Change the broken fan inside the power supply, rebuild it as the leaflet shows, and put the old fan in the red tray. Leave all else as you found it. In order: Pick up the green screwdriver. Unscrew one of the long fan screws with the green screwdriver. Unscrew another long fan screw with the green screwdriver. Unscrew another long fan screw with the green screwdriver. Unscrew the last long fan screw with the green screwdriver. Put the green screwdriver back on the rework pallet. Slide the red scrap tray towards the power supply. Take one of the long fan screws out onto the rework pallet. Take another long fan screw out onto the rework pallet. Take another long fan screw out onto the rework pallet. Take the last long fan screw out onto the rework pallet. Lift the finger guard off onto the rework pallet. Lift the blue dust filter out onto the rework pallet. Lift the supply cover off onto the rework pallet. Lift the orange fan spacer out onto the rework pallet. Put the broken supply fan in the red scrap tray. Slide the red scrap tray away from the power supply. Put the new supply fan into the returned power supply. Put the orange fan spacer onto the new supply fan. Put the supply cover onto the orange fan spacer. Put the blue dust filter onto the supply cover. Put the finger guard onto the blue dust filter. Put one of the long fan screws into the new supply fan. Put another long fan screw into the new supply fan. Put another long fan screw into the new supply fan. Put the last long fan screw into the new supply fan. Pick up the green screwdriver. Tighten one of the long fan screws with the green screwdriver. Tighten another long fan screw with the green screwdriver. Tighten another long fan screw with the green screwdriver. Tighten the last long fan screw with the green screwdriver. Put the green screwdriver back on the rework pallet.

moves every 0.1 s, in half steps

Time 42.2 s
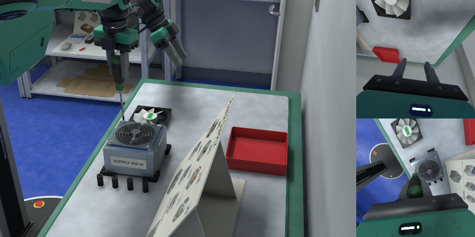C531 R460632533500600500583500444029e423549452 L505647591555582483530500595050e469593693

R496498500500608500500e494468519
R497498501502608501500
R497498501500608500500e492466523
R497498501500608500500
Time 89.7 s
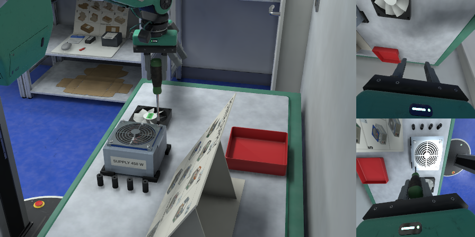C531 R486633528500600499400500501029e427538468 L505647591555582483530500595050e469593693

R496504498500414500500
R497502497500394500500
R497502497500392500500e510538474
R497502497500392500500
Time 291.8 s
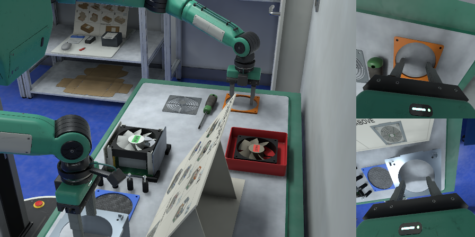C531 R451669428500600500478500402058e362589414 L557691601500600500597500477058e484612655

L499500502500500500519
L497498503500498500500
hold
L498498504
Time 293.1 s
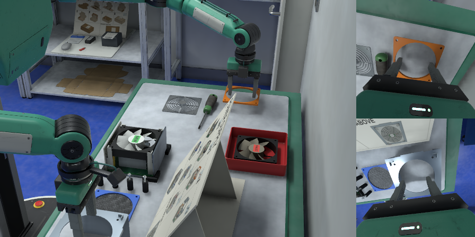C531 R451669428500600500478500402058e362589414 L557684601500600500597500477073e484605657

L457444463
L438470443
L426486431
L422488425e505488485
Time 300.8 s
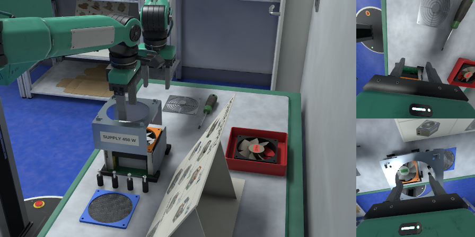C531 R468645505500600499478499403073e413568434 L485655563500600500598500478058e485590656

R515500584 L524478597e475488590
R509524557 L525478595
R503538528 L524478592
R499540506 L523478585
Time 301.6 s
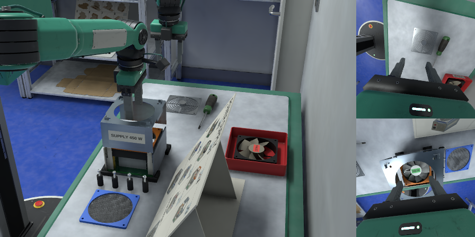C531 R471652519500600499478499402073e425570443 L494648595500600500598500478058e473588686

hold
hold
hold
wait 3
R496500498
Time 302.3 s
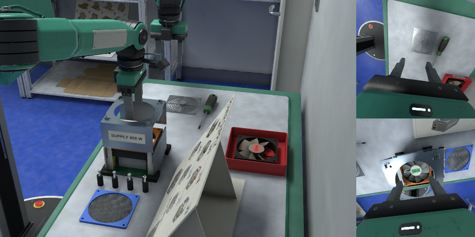C531 R471652519500600500478500402073e425571443 L494648595500600500598500478058e473588686

R496504498
R498506499
R498504499
R497502501
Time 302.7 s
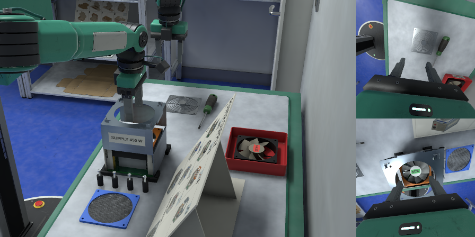C531 R471654518500600499478499402072e425571443 L494648595500600500598500478058e473588686

R497502501
R497504501
R497506501
R498506499
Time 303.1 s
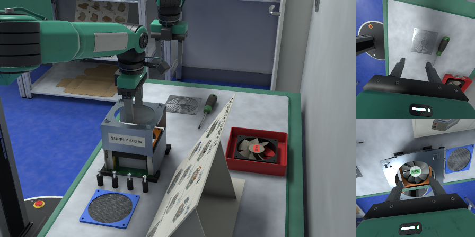C531 R471655518499600499478499402072e425572443 L494648595500600500598500478058e473588686

R498504499
R497506501
R497508501e502498501
R497508501
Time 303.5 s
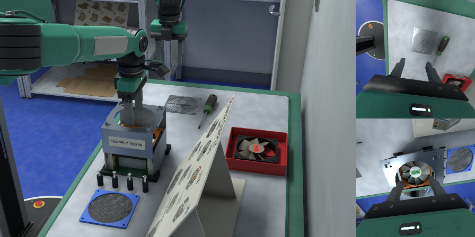C531 R471657518500600500478499402073e426572443 L494648595500600500598500478058e473588686

R497506501
R497506501
R498508499
R498508499
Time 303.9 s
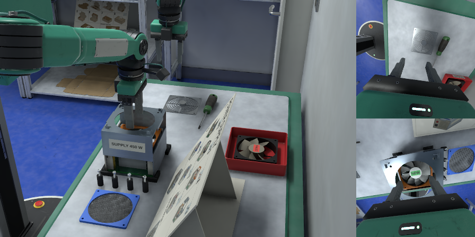C531 R471659518500600499478499402073e426573443 L494648595500600500598500478058e473588686

R497508501
R497508501
R497508501
R497508501
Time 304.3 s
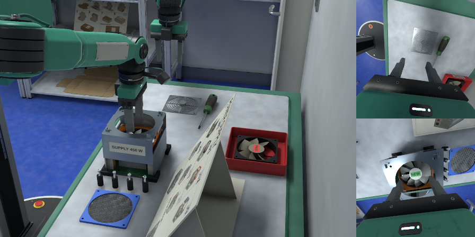C531 R471662518500600499478499402073e427574443 L494648595500600500598500478058e473588686

R498508499
R500508500
R497508501
R497508501
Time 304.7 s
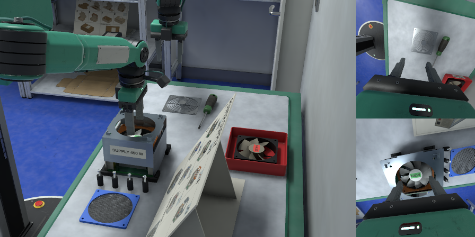C531 R471664518500600499478499402072e427576444 L494648595500600500598500478058e473588686

R497506501
R497506501
R497508501
R499508502
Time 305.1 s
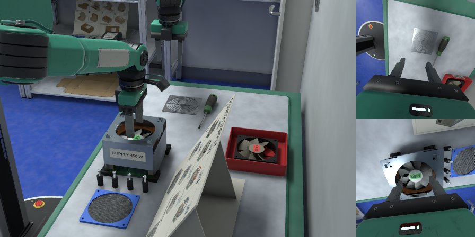C531 R471667518500600499478499402072e428577444 L494648595500600500598500478058e473588686

R500506500
R497506501
R497508501
R497508501
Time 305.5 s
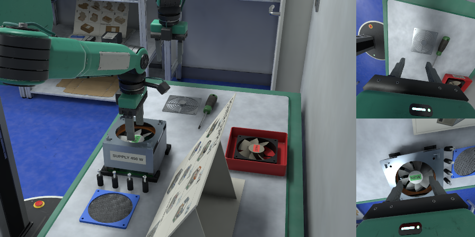C531 R471669518500600499478499402073e428578444 L494648595500600500598500478058e473588686

R497508501
R497506501
R497504501
R499502502
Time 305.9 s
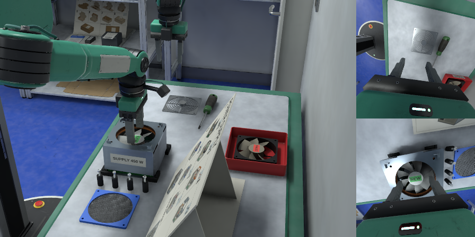C531 R471671518500600499478499402072e429580444 L494648595500600500598500478058e473588686

R499502502
R497502501
R497502501
R497502501
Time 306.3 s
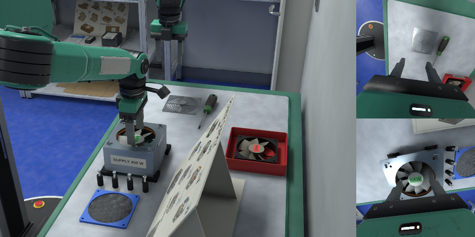C531 R471672518500600499478499402073e429580444 L494648595500600500598500478058e473588686

R497502501
hold
R497502501
hold
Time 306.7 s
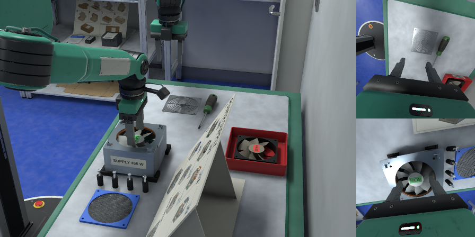C531 R471673518500600499478499402072e429581444 L494648595500600500598500478058e473588686

hold
hold
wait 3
R497498501 L505520504500500500497e502502496
R497498501502502501490 L514544508500500500493
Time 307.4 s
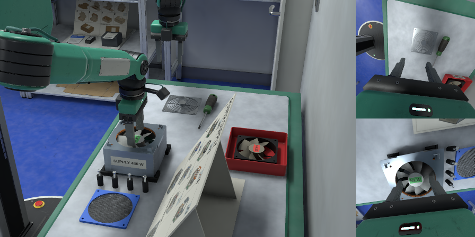C531 R471673518500600500478500402072e429581444 L495650595500600500598500478057e473588686

R499498502502502501490 L520562514
R500498500500500500495 L524576515500500500495
L528582517
R498494499 L528584515498500499496
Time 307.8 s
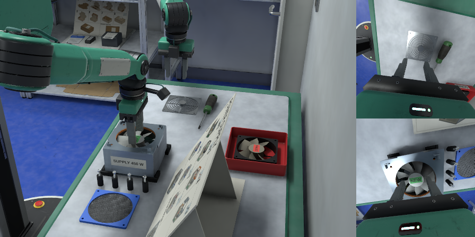C531 R471673518500600500478500403058e429581444 L501666599500600500598501478046e473596686

R496472498e497482501 L525582513e503534493
R495454491500492500500 L518574513501500498500
R486462458500462500500 L508560506
R476482421500432500500 L500544500
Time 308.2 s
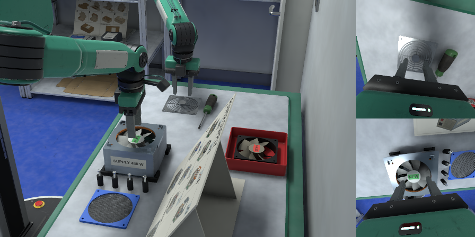C531 R470666515500600500490500400058e424577440 L505683601500600500598500478042e473603685

R474494403500416500500 L499520497
R472500397500412500500e422504445
R472500397497410501500
R473498400498408499500 L497498501
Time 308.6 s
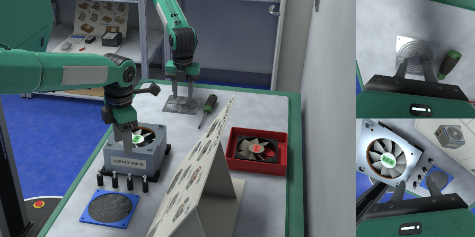C531 R465665495500600501546500411058e406578427 L505686601500600500598500478042e474604685

R473500400498408499500
R474504403497414501500
R479522420497428501500e446514478
R484542442499444502500
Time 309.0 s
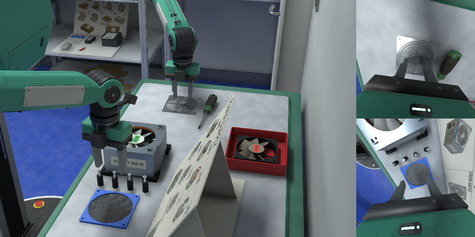C531 R459667474500600500591500458058e388582419 L505686601500600500598500478042e473604685

R491564467500468500500
R495580487500488500500
R498572499498496499500
R499552502
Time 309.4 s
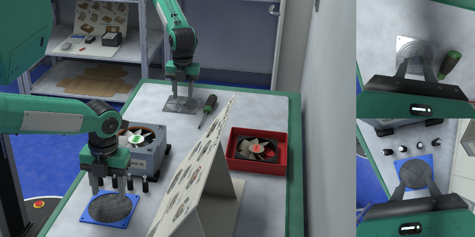C531 R457683467500600500598500478058e389588419 L505686601500600500598500478042e474604685

R497526501
R497506503
hold
hold
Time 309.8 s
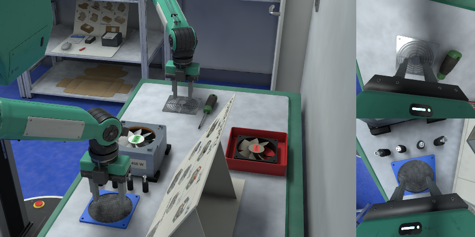C531 R457687467500600500598500478058e390590419 L505686601500600500598500478042e474604685

hold
R500510500
R500524500
R497526501
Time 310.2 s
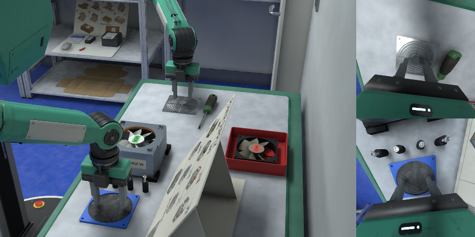C531 R458691467500600500598500478058e391591419 L505686601500600500598500478042e474604685

R497520501
hold
R497500501500500500519
hold
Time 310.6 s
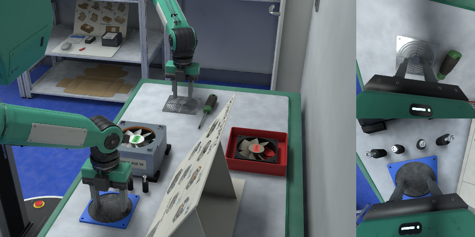C531 R457692467500600500598500478071e392592420 L505686601500600500598500478042e474604685

R497500501500498500500
hold
R497500501500502500500
hold
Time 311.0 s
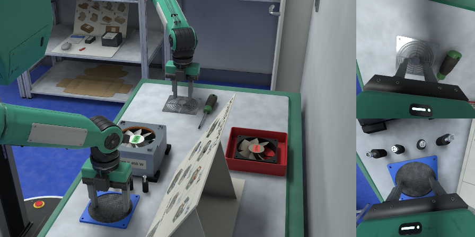C531 R457692467500600500598500478073e392592420 L505686601500600500598500478042e474604685

hold
R497476501
R497448501
R498424499
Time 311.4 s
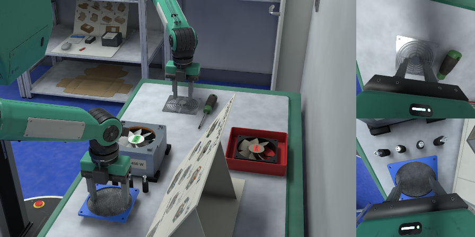C531 R457687467500600500598500478073e390590419 L505686601500600500598500478042e474604685

R498412504
R501414513
R506426527e510468507
R512444547500500500500
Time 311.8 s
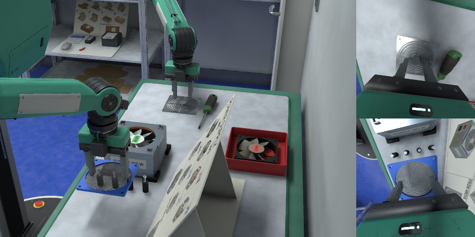C531 R459668471500600500598500478073e387584419 L505686601500600500598500478042e474604685

R516462567
R519480583
R522490593
R522492598
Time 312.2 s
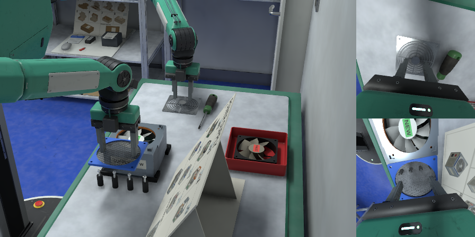C531 R463664490500600500598500478073e401581424 L505686601500600500598500478042e474605685

R523492596e585486549
R524492597e586486557
R523494594e581492559
R520498588e570498554
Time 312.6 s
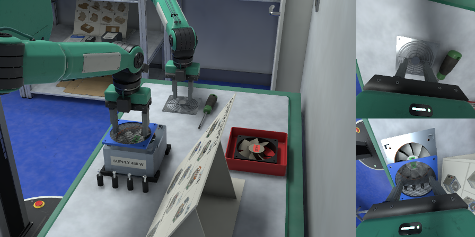C531 R469663511500600499598500478073e419578436 L505686601500600500598500478042e474604685

R515504575e560506551
R509518544e538512533
R501530513e517514512
R498522499
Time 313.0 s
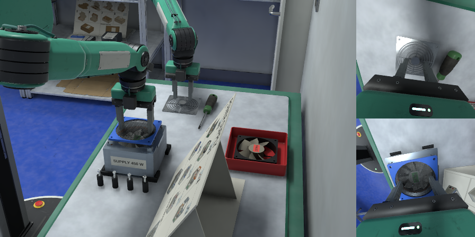C531 R471667519500600499598500478073e428579443 L505686601500600500598500478042e474604685

hold
hold
R497498501
hold
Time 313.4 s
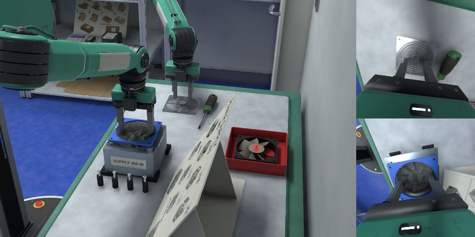C531 R471668519500600500598500478073e428580443 L505686601500600500598500478042e473604685

hold
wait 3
R497500497
hold
hold
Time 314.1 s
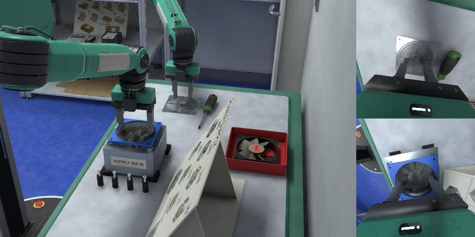C531 R471668518500600500598500478073e428580443 L505686601500600500598500478042e474604685

hold
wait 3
R497502501
R497504501
R498504499
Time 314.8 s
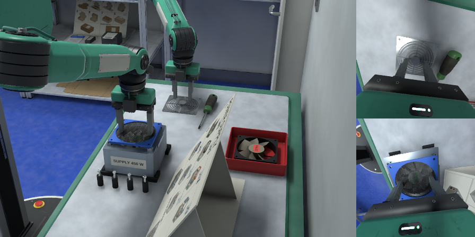C531 R471669518500600500598500478073e428580443 L505686601500600500598500478042e474604685

R498502499
R498504499
R497504501
R496506500
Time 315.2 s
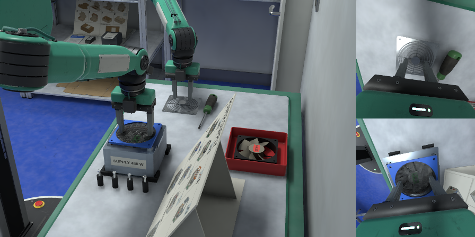C531 R471669518501600500597499478073e428581443 L505686601500600500598500478042e474604685

R496508498
R498498499
hold
hold
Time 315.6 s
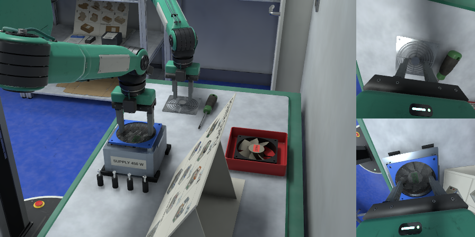C531 R471669518501600500597499478073e428581443 L505686601500600500598500478042e474604685

hold
hold
hold
R496502500
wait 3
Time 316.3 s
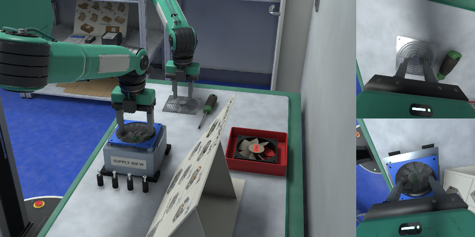C531 R471669518501600500597499478073e428581443 L505686601500600500598500478042e474604685

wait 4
R498496499
R496494498
R496496500500498500500
hold
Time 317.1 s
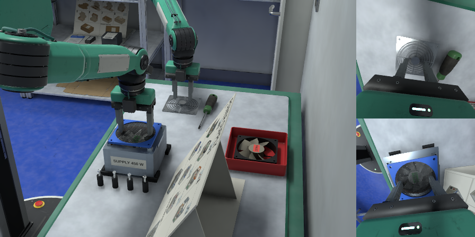C531 R471669518500600500598500478073e428581443 L505686601500600500598500478042e474604685

R497500501
R498502499
R498504499
R498506499
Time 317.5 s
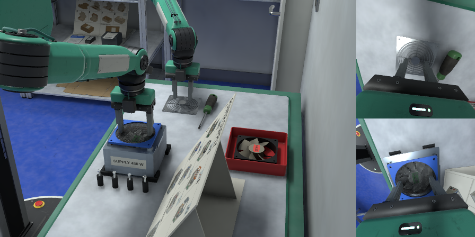C531 R471669518500600500598500479073e428581443 L505686601500600500598500478042e474604685

hold
R498504499
R498504499
R498504499
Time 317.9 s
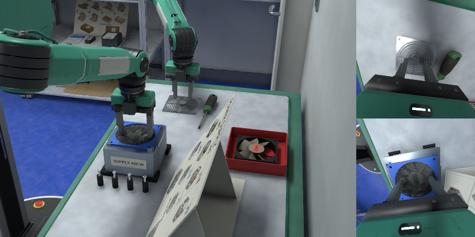C531 R471671518500600500598500479073e428582443 L505686601500600500598500478042e474604685

R497504501
R497504501
R498504499
R498504499500500500500
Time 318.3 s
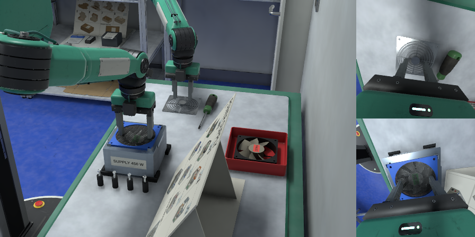C531 R471671518500600500598500479073e428582443 L505686601500600500598500478042e474604685

R498498499
hold
hold
hold
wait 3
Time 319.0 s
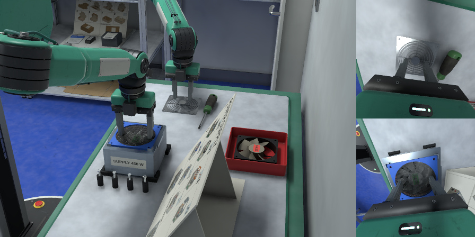C531 R471671518500600500598500479073e428582443 L505686601500600500598500478042e474604685

hold
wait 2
L496510498
L497520497
L499522497
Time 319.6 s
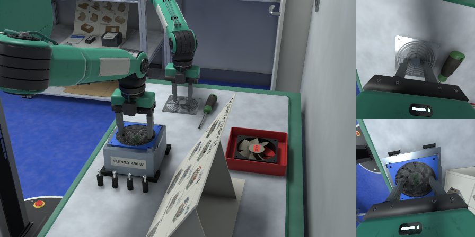C531 R471671518500600500598500479073e428582443 L505689600500600500598500478042e474606684

L498518499
L497510501
hold
hold
L498498499500500500460
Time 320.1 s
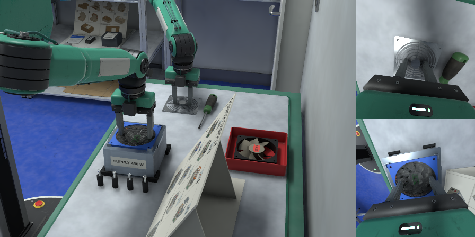C531 R471671518500600500598500479073e428582443 L505691600500600500598500478042e474607684

L498498499500500500460
L498498499500500500461
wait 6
L498498499
hold
hold
